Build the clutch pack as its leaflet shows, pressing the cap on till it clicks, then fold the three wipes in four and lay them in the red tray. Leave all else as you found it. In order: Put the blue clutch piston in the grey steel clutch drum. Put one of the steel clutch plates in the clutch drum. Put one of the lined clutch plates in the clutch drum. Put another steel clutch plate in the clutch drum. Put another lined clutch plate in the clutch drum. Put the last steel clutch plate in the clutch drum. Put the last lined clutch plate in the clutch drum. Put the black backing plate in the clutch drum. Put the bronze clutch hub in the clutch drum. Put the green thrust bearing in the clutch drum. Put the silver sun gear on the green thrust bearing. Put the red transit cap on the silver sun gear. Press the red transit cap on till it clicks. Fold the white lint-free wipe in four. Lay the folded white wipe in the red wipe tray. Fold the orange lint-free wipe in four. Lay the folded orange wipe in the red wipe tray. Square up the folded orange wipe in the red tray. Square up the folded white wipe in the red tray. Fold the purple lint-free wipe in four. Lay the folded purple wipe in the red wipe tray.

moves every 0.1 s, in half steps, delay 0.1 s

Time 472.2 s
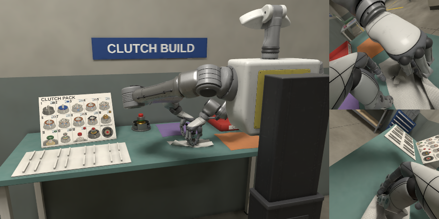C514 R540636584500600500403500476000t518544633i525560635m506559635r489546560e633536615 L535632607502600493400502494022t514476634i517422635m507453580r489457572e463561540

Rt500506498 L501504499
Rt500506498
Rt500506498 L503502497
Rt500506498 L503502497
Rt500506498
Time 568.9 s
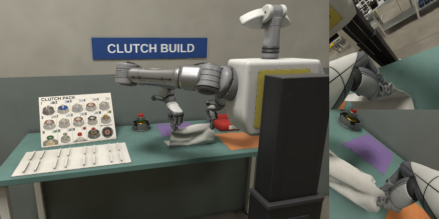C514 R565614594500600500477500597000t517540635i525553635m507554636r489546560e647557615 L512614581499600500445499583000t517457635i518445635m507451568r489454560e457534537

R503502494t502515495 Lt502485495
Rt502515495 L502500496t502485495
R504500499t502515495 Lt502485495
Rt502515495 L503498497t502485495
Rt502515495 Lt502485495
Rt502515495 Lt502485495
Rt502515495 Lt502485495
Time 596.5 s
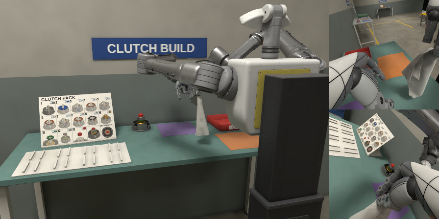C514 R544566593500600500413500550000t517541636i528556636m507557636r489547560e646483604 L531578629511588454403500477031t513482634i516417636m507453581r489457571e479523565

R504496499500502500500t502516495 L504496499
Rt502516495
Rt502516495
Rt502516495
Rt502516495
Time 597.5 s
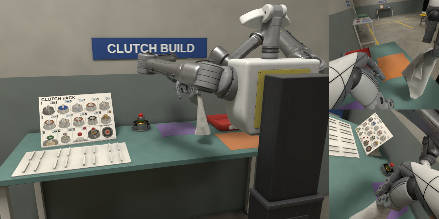C514 R544565593500600500414500551000t517541636i528556636m507557636r489547560e646482604 L531578629511588454403501477031t513482634i516417636m507453581r489457571e479523565

Rt502516495
Rt502516495
Rt502516495
Rt502516495
Rt502516495
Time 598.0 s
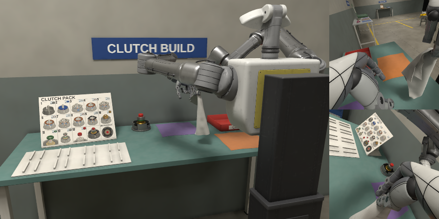C514 R544565593500600500414500551000t517541636i528556636m507557636r489547560e646482604 L531578629511588454403501477031t513482634i516417636m507453581r489457571e479523565

Rt502516495
Rt502516495
Rt502516495
Rt502516495
Rt502516495
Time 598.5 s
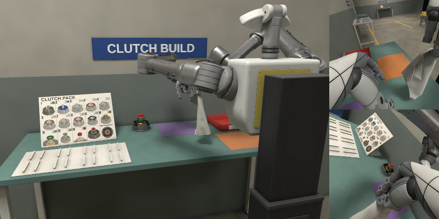C514 R544565593500600500414500551000t517541636i528556636m507557636r489547560e646482604 L531578629511588454403501477031t513482634i516417636m507453581r489457571e479523565

Rt502516495
Rt502516495
Rt502516495
Rt502516495 Lt500501500i500498500
Rt502516495 L502498496500496500500t499505500i500495500
Rt502516495 L499498496499494501500
Rt502516495 L496500493497490500500
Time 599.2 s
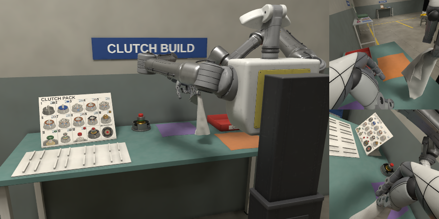C514 R544565593500600500414500551000t517541636i528556636m507557636r489547560e646482604 L531578629512588455403501476034t513484634i516415636m507453581r489457571e479523565

Rt502516495 L493500493497486497500
Rt502516495 L489500491496480496500
Rt502516495 L485502490494476497500
Rt502516495 L483502488494474497500
Rt502516495 L485502487494472497500
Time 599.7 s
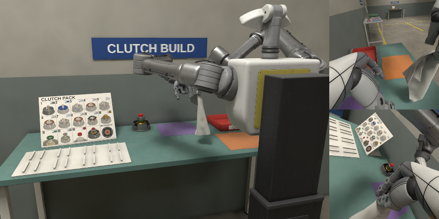C514 R544565593500600500414500551000t517541636i528556636m507557636r489547560e646482604 L528579627521586454409501460039t512487634i516412636m507453581r489457571e472524558

Rt502516495 L485502487493472496500e475498468
Rt502516495 L485502487494472494500e477494470
Rt502516495 L485502487496472496500
Rt502516495 L486500486496472496500
Rt502516495 L488500484493472496500
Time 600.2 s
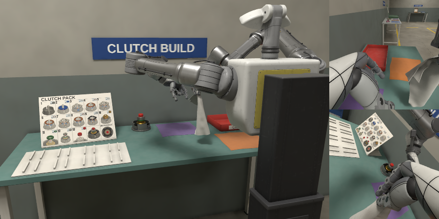C514 R544565593500600500414500551000t517541636i528556636m507557636r489547560e647482604 L524580624537582457422502437039t512487634i516412636m507453581r489457571e464522548

Rt502516495 L489502483494472494500
Rt502516495 L493502481496472496500
Rt502516495 L496500482496472496500
Rt502516495 L498498480494472494500
Rt502516495 L501500477496472493500
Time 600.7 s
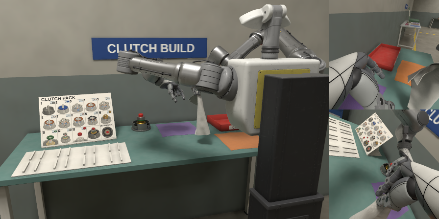C514 R544565593500600500414500551000t517541636i528556636m507557636r489547560e647482604 L521580620551578464441501419039t512487634i516412636m507453581r489457571e458520536

Rt502516495 L503500477497472494500
Rt502516495 L506498475497472494500e487480460
Rt502516495 L511496473497472494500e490478463
Rt502516495 L511496473497472494500e491480464
Rt502516495 L509498475497474494500e492482466
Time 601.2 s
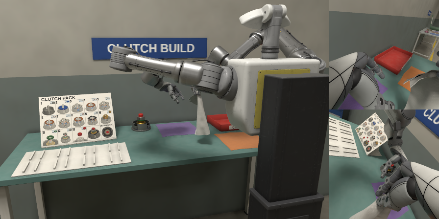C514 R544565593500600500414500551000t517541636i528556636m507557636r489547560e647482604 L523580615563574476464501407039t512487634i516412636m507453581r489457571e454514524

Rt502516495 L509498478497478494500e495482472
Rt502516495 L509500483499482496500
Rt502516495 L507498487499488499500
Rt502516495 L507498490499492499500
Rt502516495
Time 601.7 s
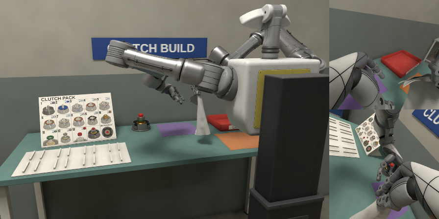C514 R544565593500600500414500551000t517541636i528556636m507557636r489547560e647483604 L524580611569571486479500402039t512487634i516412636m507453581r489457571e453510519

Rt502516495 L503498497500498500500
Rt502516495
Rt502516495
Rt502516495
Rt502516495
Rt502516495 L506498497t501496500i500503500
Rt502516495 L509498497t500497500i500502500m500500499
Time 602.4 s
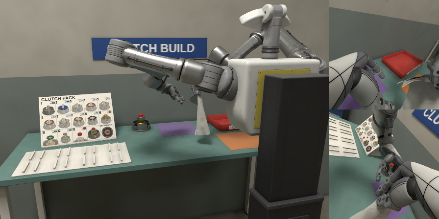C514 R544565593500600500414500551000t517541636i528556636m507557636r489547560e647483604 L524580611570571487482500402038t512486634i516412636m507453581r489457571e453509518

Rt502516495 L513496496500500497500t501493499i501506499m500500498r500500498
Rt502516495 L520496495t500499500i500502500m499500500r500501500
Rt502516495 L526498495500500494500i500502500r500500501
Rt502516495 L534496495499500493500t500497500i500506500m500500499r500500499
Rt502516495 L540496492497500491500t500499500i500501500m501500500r500499500
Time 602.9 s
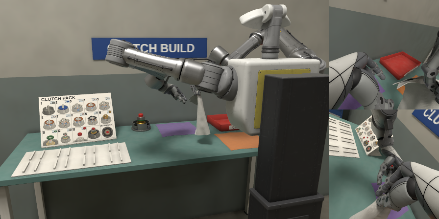C514 R544565593500600500414500551000t517541636i528556636m507557636r489547560e647482604 L529580610572568487482500402032t513483634i516416636m506453580r489457571e453510519

Rt502516495 L540494492499500490500i500499500
Rt502516495 L537496492500500492500m500500501r500500501
Rt502516495 L533496494499500493500t500501500
Rt502516495 L526496495
Rt502516495 L518498496500500497500
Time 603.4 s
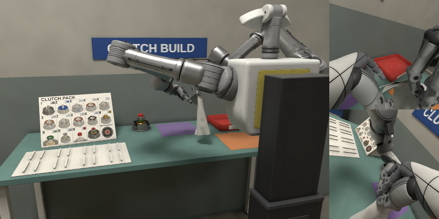C514 R544565593500600500414500551000t517541636i528556636m507557636r489547560e647483604 L538579608577563486482500402031t513482634i516417636m507453580r489457571e454511523

Rt502516495 L511498497500500497500
Rt502516495
Rt502516495
Rt502516495
Rt502516495
Rt502516495 Lt501497500i500503500
Rt502516495 Lt501495500i500505500
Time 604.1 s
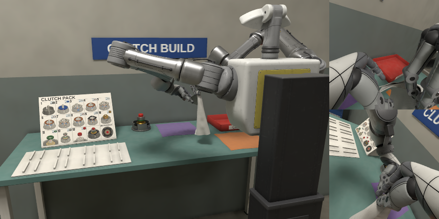C514 R544565593500600500414500551000t517541636i528556636m507557636r489547560e647483604 L539579608578561486482500402031t513482634i516417636m507453580r489457571e454511523

Rt502516495 Li500505500
Rt502516495 Lt501496500i500505500
Rt502516495 Lt501497500i500505500
Rt502516495 Lt501497500i500505500
Rt502516495 Lt501497500i500505500
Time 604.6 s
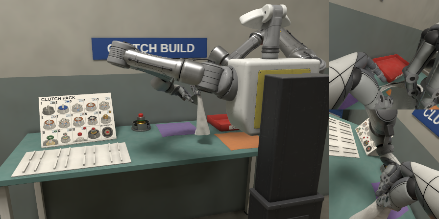C514 R544565593500600500414500551000t517541636i528556636m507557636r489547560e647483604 L539579608578561486482500402021t514476634i517424636m507453580r489457571e454511523

Rt502516495 Lt501496500i500506500
Rt502516495 Li500506500
Rt502516495 Lt501496500i500506500
Rt502516495 Lt500496500i500506500
Rt502516495 Li500506500
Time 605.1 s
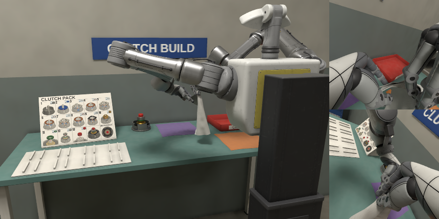C514 R544565593500600500414500551000t517541636i528556636m507557636r489547560e647483604 L539579608578561486482500402010t515470634i517434636m507453580r489457571e454511523

Rt502516495 Lt501496500i501506500
Rt502516495 Lt501496500i501506500
Rt502516495 Lt501496500i501506500
Rt502516495 Lt501496500i501506499
Rt502516495 Lt501496500i501507498
